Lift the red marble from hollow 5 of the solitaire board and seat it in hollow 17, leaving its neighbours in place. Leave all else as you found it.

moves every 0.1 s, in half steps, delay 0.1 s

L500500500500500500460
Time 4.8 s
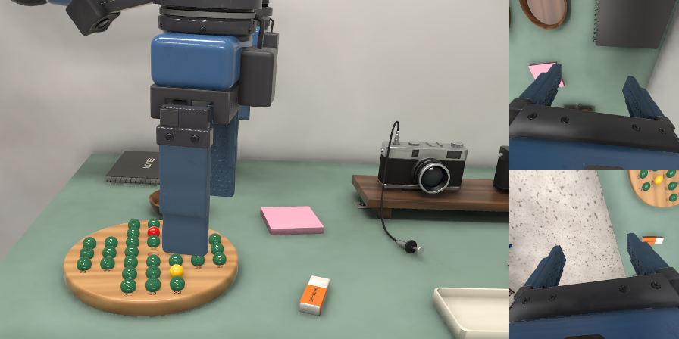C519 R494539339500600500514500599094e415491339 L501544457500600500514500599094e422495449

L494500490498502497460
L487502475498506492460
L479508454495510487460
L471512436492514479460
L465514426490516476464
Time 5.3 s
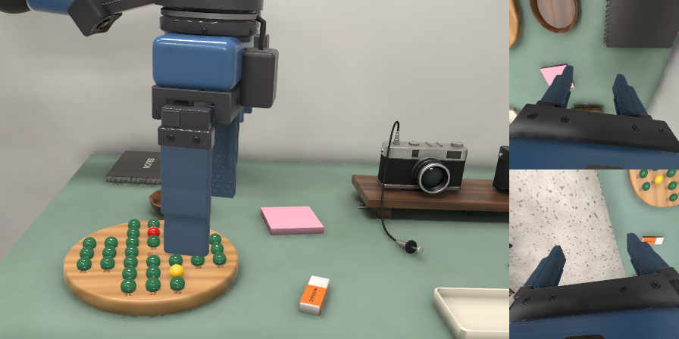C519 R494539339500600500514500599094e415491339 L498546450508600497519502598055e416498448

L463516419489518474500
L462518418489520474500
L462520418489520474500
L463522419489518474500
L463526419489518474500
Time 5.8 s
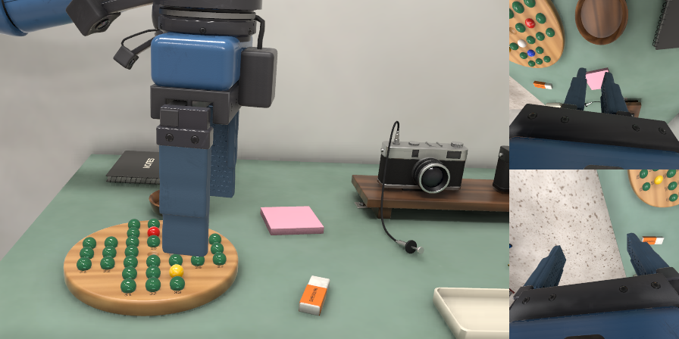C519 R494539339500600500514500599094e415491339 L488551427530594484537504593025e393505444

L464528421488518472500
L464530424488520472500
L465532430488518477500
L471532440490516480500
L479530454491512482500
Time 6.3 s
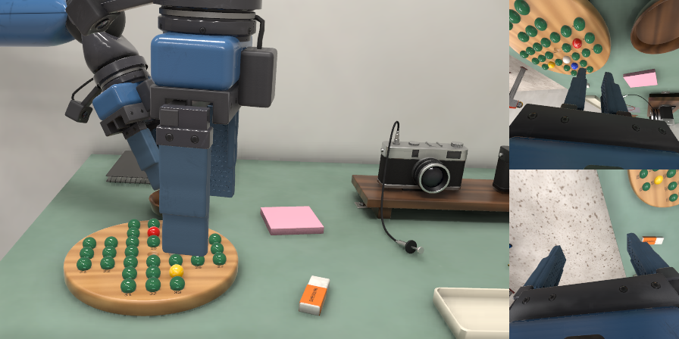C519 R494539339500600500514500599094e415491339 L479558408546583470552502585025e375505447

L485524467495508487500
L490514480496506493500
L496506493
hold
hold
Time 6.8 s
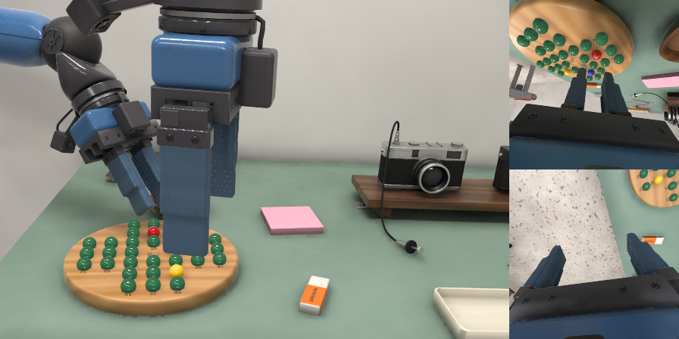C519 R494539339500600500514500599094e415491339 L475563400552577463558500581025e370505449

hold
L503506498
L504514495
L504520495
L502522496
L501520497
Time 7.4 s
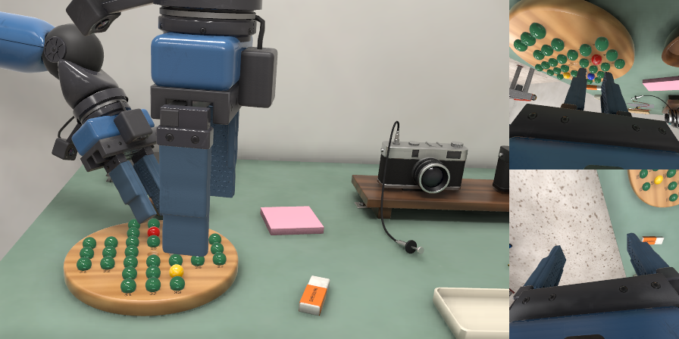C519 R494539339500600500514500599094e415491339 L476566400552577463558500581025e372505448

L500516500
L498512501
L498506501
L500504500
hold
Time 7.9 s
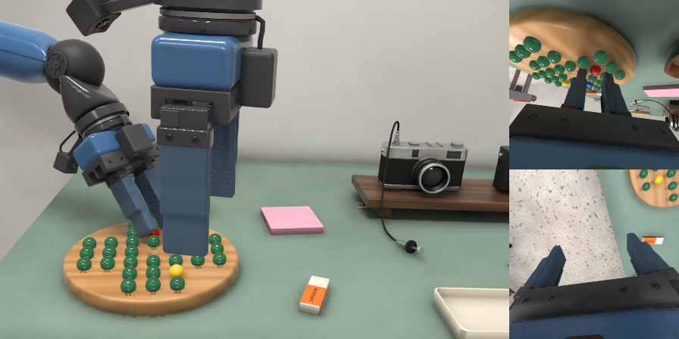C519 R494539339500600500514500599094e415491339 L476570399552577463558500581025e373505448

hold
L498498501500500500496
hold
L500500500500500500496
hold
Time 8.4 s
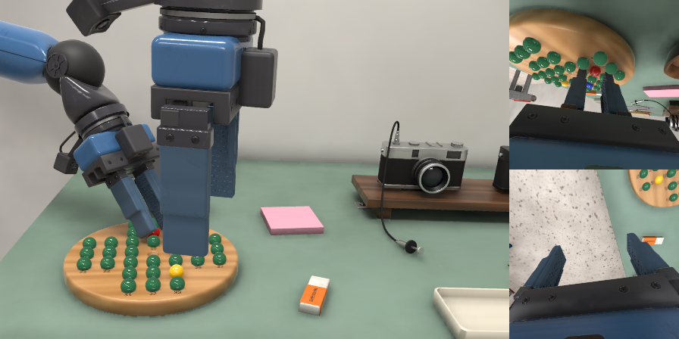C519 R494539339500600500514500599094e415491339 L476570400552577463558500581025e373505448

L499500498500500500496
hold
L500500500500500500496
hold
L500498500500500500496
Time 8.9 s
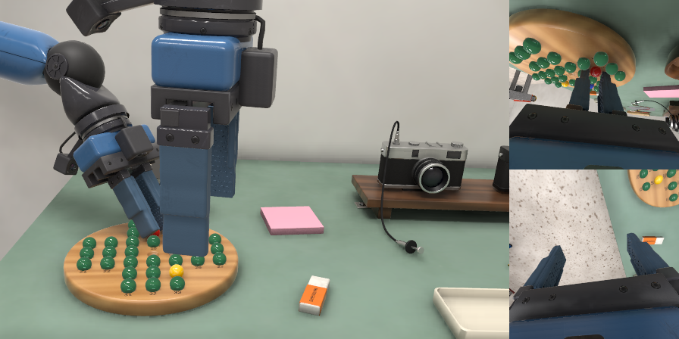C519 R494539339500600500514500599094e415491339 L476570399552577463558500581017e373505448

hold
L498500501500500500496
hold
L500500500500500500496
L500500500500500500505
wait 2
L500490500
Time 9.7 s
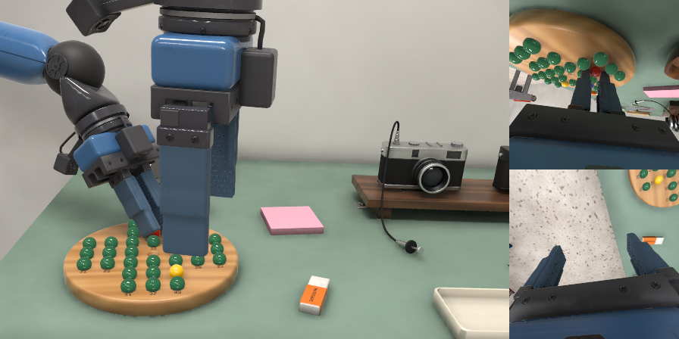C519 R494539339500600500514500599094e415491339 L476570399552577463558500581015e373505448

L500480500
L499474498
L500472493
L504474479
L506480466
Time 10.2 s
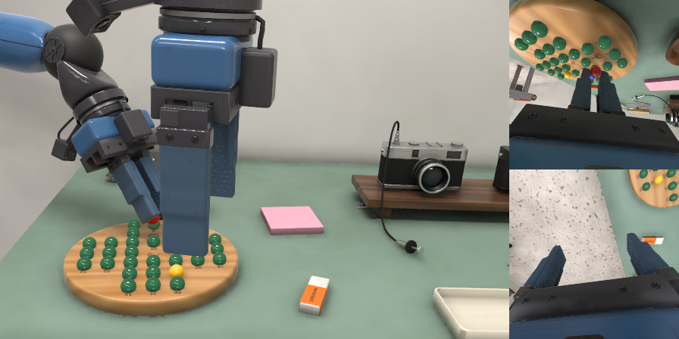C519 R494539339500600500514500599094e415491339 L476565399552577463558500581015e372505448

L508488458
L508496455
L506504464
L503508477
L500504488
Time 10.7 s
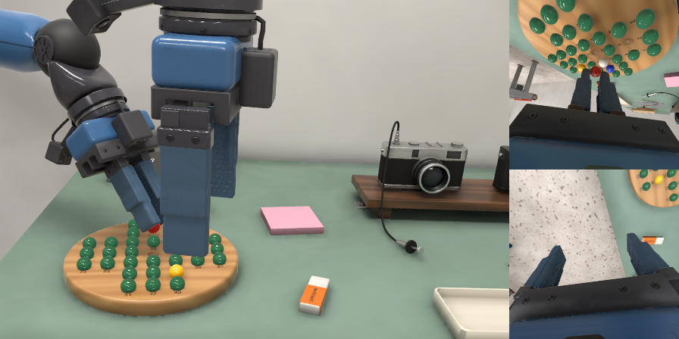C519 R494539338500600500514500599094e415491339 L478563388552577463558500581015e377505447

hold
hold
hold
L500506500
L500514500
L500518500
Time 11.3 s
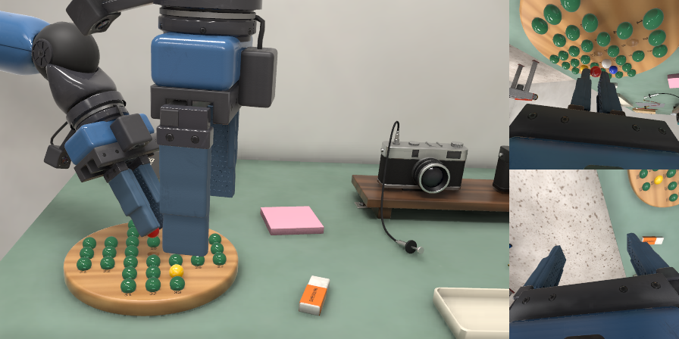C519 R494539339500600500514500599094e415491339 L478564387552577463558500581015e378505446

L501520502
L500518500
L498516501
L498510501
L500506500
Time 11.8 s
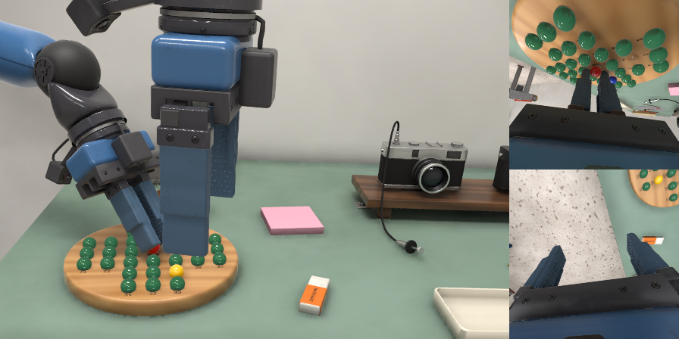C519 R494539339500600500514500599094e415491339 L478570387552577463558500581015e379506446

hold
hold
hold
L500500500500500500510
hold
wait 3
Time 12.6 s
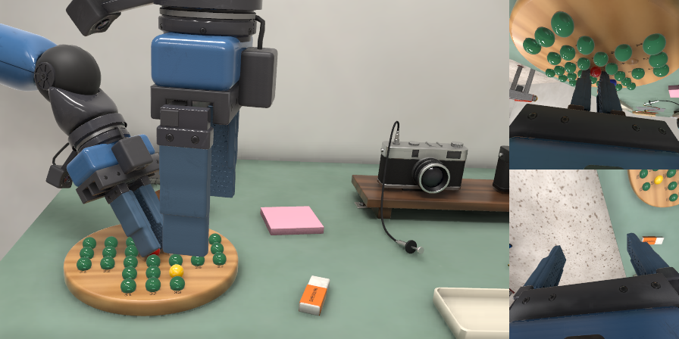C519 R494539339500600500514500599094e415491339 L478570387552577463558500581019e379506446

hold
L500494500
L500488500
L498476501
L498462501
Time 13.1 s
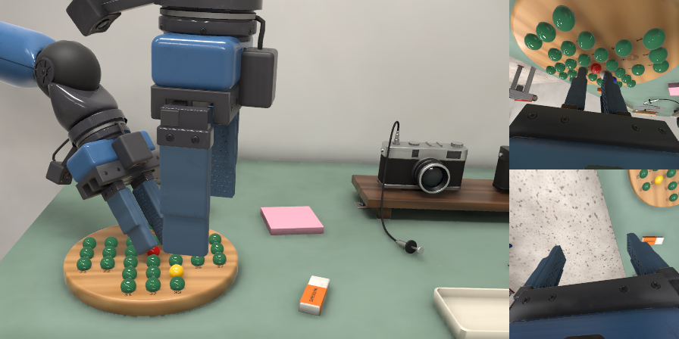C519 R494539339500600500514500599094e415491339 L478569387552577463558500581025e379506446

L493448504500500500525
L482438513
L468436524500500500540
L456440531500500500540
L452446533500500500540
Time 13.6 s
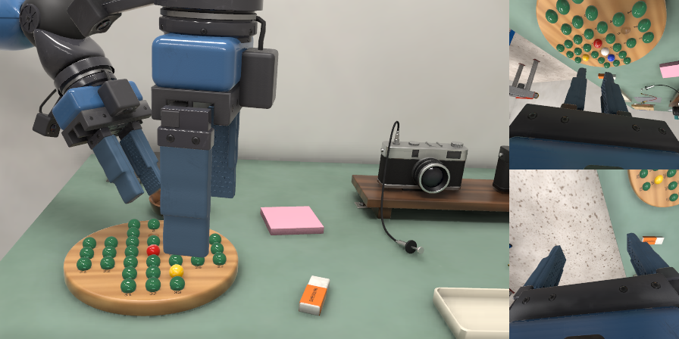C519 R494539338500600500514500599094e415491339 L473553391552577463558500581033e373505449

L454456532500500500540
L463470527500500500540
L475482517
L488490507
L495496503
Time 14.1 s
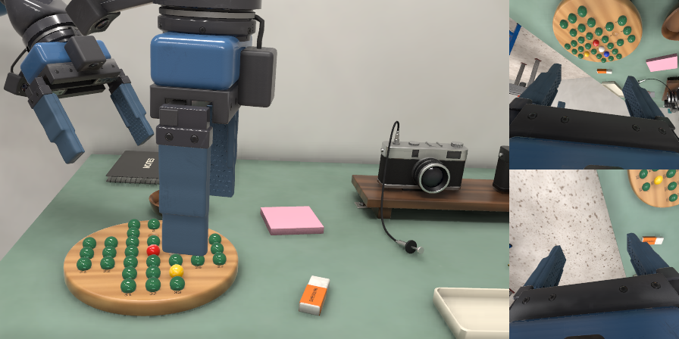C519 R494539339500600500514500599094e415491339 L463544398552577463558500581094e361503455

hold
L500500500
hold
L500500500
hold
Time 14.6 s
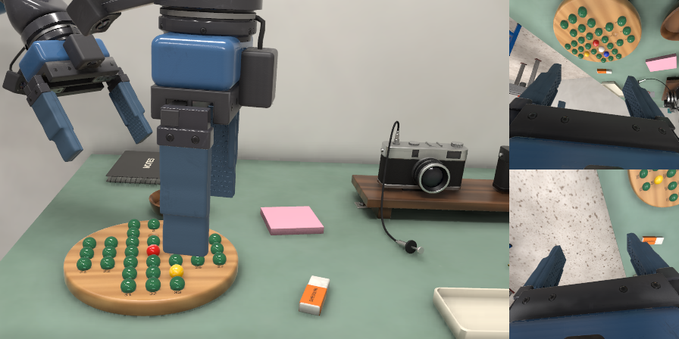C519 R494539339500600500514500599094e415491339 L463544398552577463558500581094e360503455

hold
hold
hold
hold
hold
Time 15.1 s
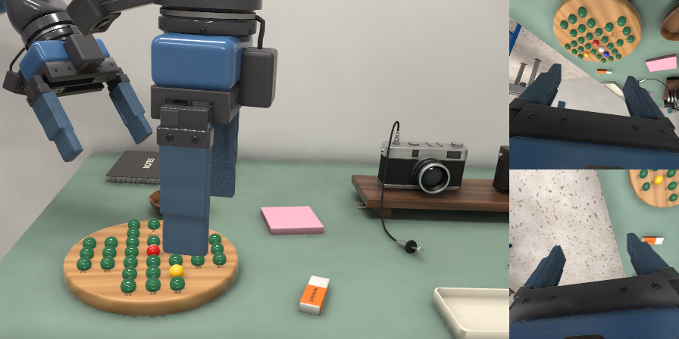C519 R494539339500600500514500599094e415491339 L463544398552577463558500581094e360503455

done
